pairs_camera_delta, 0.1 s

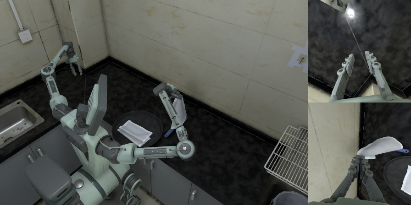R 140 -47 1467, 44 9 89, -56 81 20, 3. L -617 -241 1956, 12 79 61, -99 9 9, 37. Camera 2027, -1 -74 -68

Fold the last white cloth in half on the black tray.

R: position x=-60 y=-25 z=+11 rotation rx=+6.5 ry=-2.9 rz=+6.4 grip=+2 | L: position x=+0 y=+0 z=+0
